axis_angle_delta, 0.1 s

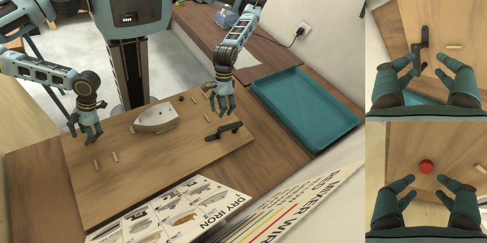R 383 -341 869, 21 -36 -91, 86 50 0, 41, tips 19 -28 131, 19 29 131, -19 28 130, -19 -29 131. L 534 170 933, 43 -6 -90, -89 12 -44, 38, tips 19 27 131, 19 -27 131, -19 -27 131, -19 27 131. Base. Camera 803 -249 1507, -42 36 -83, 49 86 13

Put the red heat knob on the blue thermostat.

right position: 0.1 0.1 0.0; thumb: 0.0 0.0 -0.1; index: 0.0 0.0 0.0; middle: 0.0 0.0 0.0; ring: 0.0 0.0 0.0
left position: 0.0 0.0 0.0; gripper: 3.8; thumb: 0.0 0.0 0.0; index: 0.0 0.0 0.0; middle: 0.0 0.0 0.0; ring: 0.0 0.0 0.0
